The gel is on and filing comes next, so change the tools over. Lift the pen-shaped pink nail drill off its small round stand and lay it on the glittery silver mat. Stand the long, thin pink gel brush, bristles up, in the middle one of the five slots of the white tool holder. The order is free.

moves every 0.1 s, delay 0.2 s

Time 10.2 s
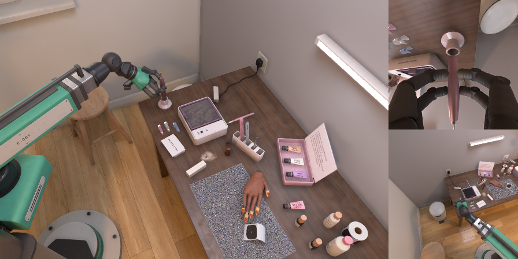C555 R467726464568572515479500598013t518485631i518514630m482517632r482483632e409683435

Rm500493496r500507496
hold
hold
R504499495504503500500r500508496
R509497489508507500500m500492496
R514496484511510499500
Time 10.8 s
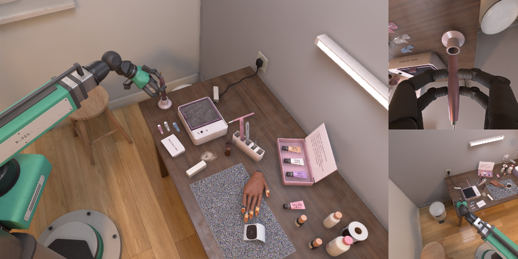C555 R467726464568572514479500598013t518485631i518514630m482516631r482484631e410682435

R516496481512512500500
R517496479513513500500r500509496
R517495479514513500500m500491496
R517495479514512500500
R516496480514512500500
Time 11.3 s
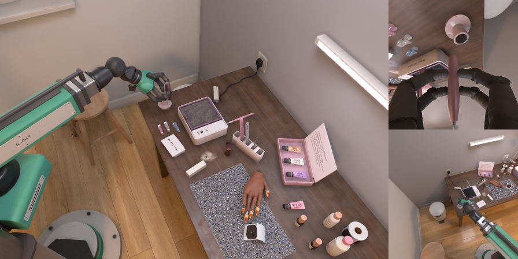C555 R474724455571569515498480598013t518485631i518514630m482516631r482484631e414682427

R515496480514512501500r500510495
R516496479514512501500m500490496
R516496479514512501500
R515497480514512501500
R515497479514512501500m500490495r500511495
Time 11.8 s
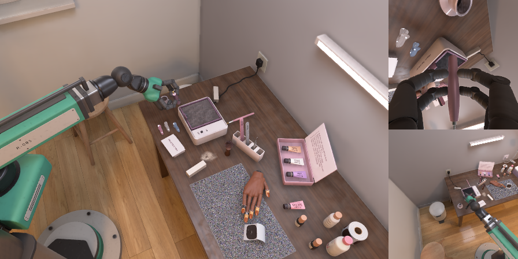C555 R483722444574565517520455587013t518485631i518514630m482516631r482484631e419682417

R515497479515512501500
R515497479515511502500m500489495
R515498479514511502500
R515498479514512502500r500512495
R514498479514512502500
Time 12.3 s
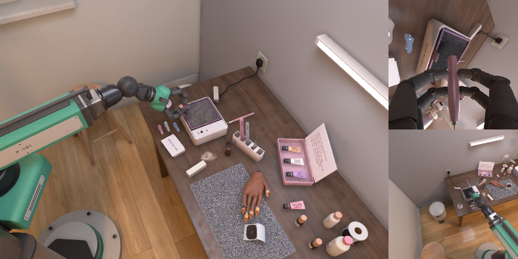C555 R492720432576563518539434564013t518485631i518514630m482516631r482484631e425682407

R514498479514511502500m500489494
R514498479515511503500
R514499478515511503500m500488494
R514499479514511503500
R513499479514511503500r500513494
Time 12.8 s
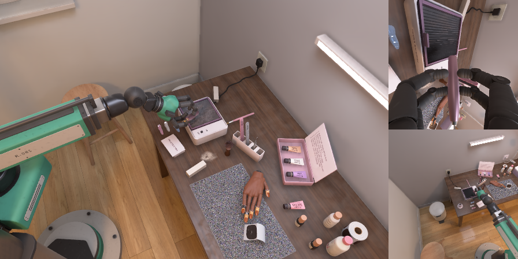C555 R500719420577561519553423534013t518485631i518514630m482516631r482484631e431682397

R513500479514512503500
R513500478514512504500
R513500479514511504500
R513500478514511504500m500487493
R513500478514511504500r500513493
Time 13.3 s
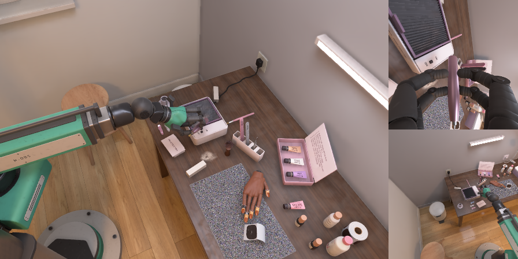C555 R507719409577561519562422499013t518485631i518514630m482516631r482484631e437682387

R512501479514511504500r500514493
R512501479514511504500
R512501478514512504500
R512502478514512505500
R512502479514511505500m500486493
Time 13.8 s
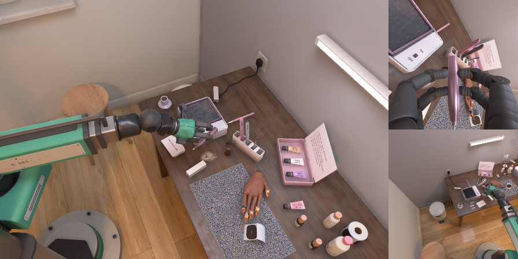C555 R514720397576562520564432466013t518485631i518514630m482516631r482484631e443682378

R512502478514511505500
R511502478513512505500
R511503478513512505500
R511503478513511506500r500515492
R511503478513512506500m500486492
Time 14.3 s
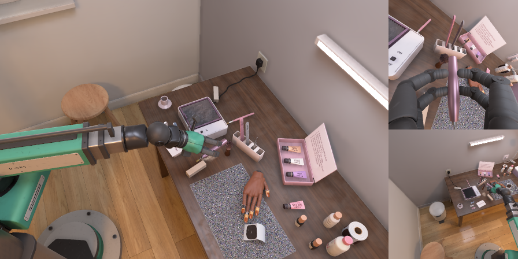C555 R521721383574564520558453433013t518485631i518514630m482516631r482484631e452682366

R510503478513512506500
R510503478513512506500
R510503478513512506500m500485492
R510504478512512506500
R508503480510511505500
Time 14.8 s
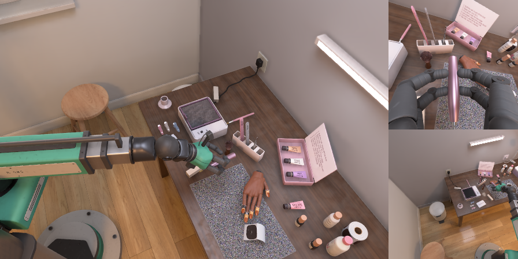C555 R527723372572566520546476414013t518485631i518514630m482516631r482484631e457682358

R507503484509509505500
R505502488507507504500r500516492
R504502491505505502500
R501501496502502501500
hold
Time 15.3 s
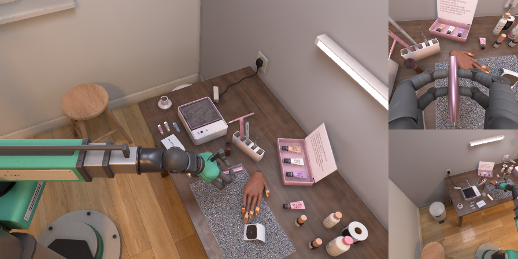C555 R531724362569569520530498405013t518485631i518514630m482516631r482484631e463682350

hold
Rm500484491
Rr500516491
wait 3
R500501500
R500507500e500506501
R500515500m500483491e500515501
R500523500e501520501
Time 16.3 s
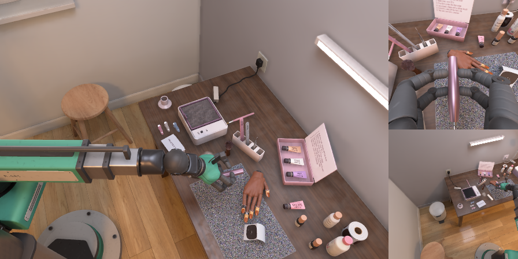C555 R531726361569570520528500404013t518485631i518514630m482516631r482484631e464683349

R500527500e503522501
R500528500r500517491e503522501
R500526500e501522501
R500525500e501522501
R500525500e500522500
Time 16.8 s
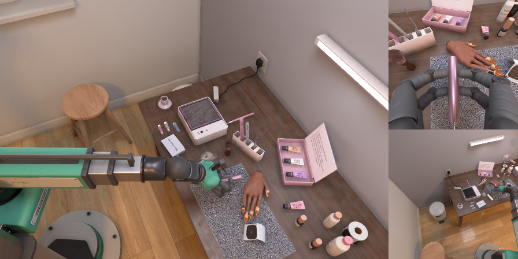C555 R531737361568571520528500404013t518485631i518514630m482516631r482484631e464693349

R500524500e500521500
R500521500m500482490e498521500
R500514500e497517500
hold
R500501500r500517491
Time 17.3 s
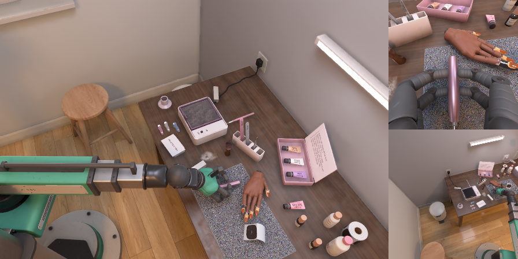C555 R531749361569570520528500404013t518485631i518514630m482516630r482484630e464705349

hold
hold
Rt500498500i500502501m500484492r500515492
Rt500492500i500509500m500492493r500508493
Rt500492500m500493493r500507493
Rm500494494r500505494
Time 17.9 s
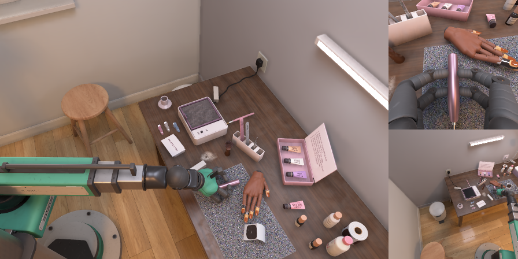C555 R531749361569569520528500404014t518485631i518515631m482516630r482484630e464707349

Rm500495496r500504496
Rm500497498r500503498
Rm500498499r500502499
Rm500499499r500501500
Rm500501500r500500501
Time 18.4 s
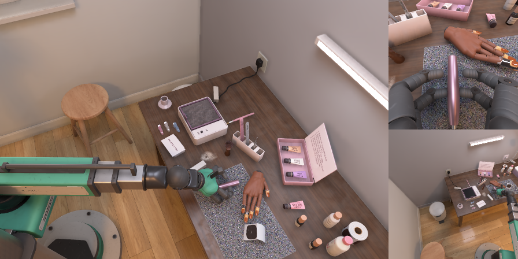C555 R531750361569569520528500404031t518477631i518523630m482516627r482483627e464707349

Rm500501501r500499501
Rm500502501r500498501
Rm500503502r500497502
Rm500504502r500496502
Rm500504502r500496502
hold
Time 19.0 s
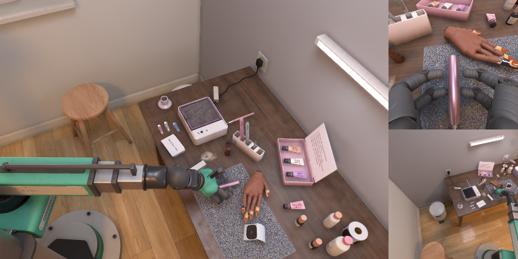C555 R531750361569569520528500404031t518477631i518523630m482520629r482480629e464707349

hold
hold
hold
hold
hold
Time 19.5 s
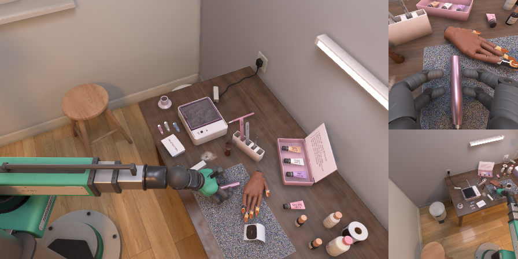C555 R531750361569569520528500404031t518477631i518523630m482523630r482477630e464707349

R500499500
R500495500e500495500
R500487500e500486501
R500479500e499480500
R500474500e498478500
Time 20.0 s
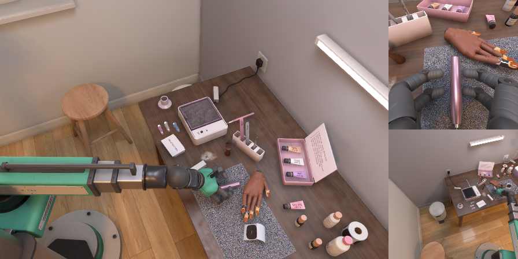C555 R531747361569569520528500404031t518477631i518523630m482523630r482477630e464704349

R500472500e497478500
R500473500e497478500
R500475500e499479500
R500475500e499478500
R500478500e501479500
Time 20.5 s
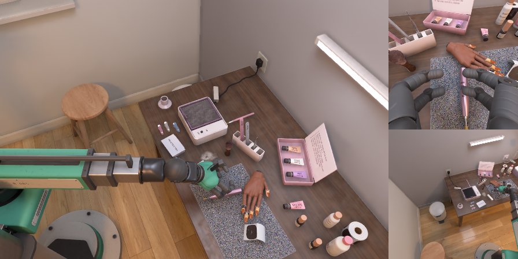C555 R531735361570568521528500404031t518477631i518523630m482523630r482477630e463694349

R500485500e503482501
hold
hold
hold
hold
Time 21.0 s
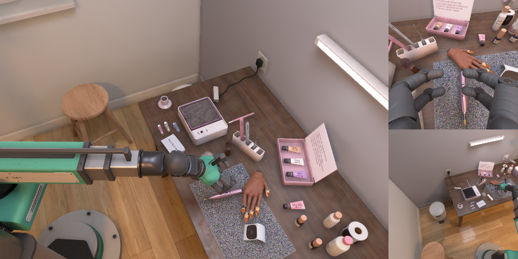C555 R531727361569569520528500404031t518477631i518523630m482523630r482477630e464684349

R502500513t500503500i500499500m500498500r500502500
R504500527500499501500t500503499i500498499m500497499r500503499
R503501540500498501500t500508497i500489496m500490496r500511496
R501501547500498501500t500500499i500499500m500498500r500501500
R499502551500497500500t500505498i500491497m500491497r500509497
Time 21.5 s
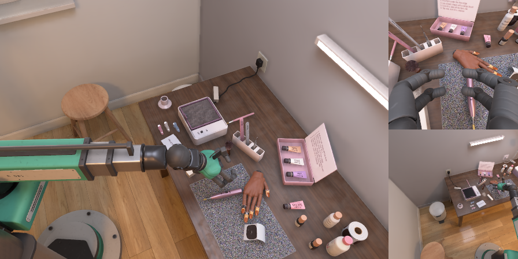C555 R532727369568570521529500404026t518480630i518522630m482521630r482479630e465685354

R497501551500497500500t500499502i500501502m500501502r500498502
R496501552500497501500t500502500i500495499m500496499r500505499
R497501552500497501500t500498501i500503502m500504502r500496502
R499501551500497501500t500499501
R501501551500497501500
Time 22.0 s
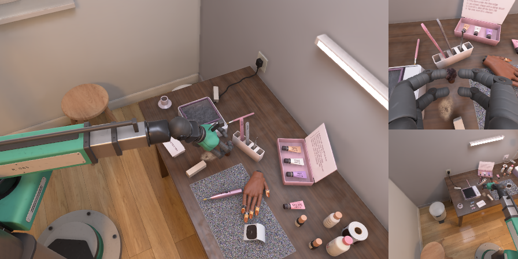C555 R531728401566571524534500406016t518483629i518515629m482515629r482486629e466685380

R506501550500497501500r500498501
R512501549500497501500
R520501546500497501500
R526501543500497501500
R528501534
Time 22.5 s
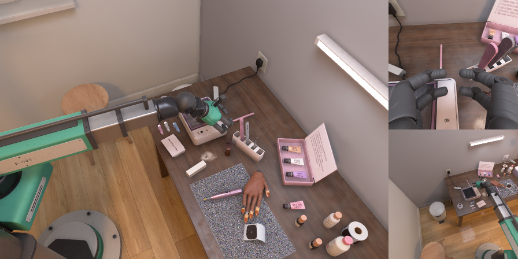C555 R535729425564572527539500408020t518482631i518518630m482518630r482482631e471685398

R527500525500498500500
R522500517
R517500511
R509500505
hold
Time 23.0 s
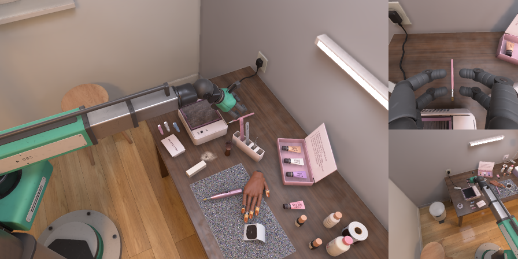C555 R549729441562573528542500409020t518482631i518518630m482518630r482482631e486685413

hold
hold
R500505500e500505499
R500513500e501513499
R500521500e502519500
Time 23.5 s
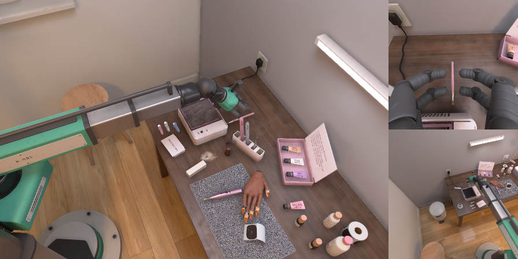C555 R550729441562573528542500409020t518482631i518518630m482518630r482482631e489685414

R500526500e503522501
R500528500e504522501
R500527500e503522501
R500524500501500499500e501522500
R500517500e498519498
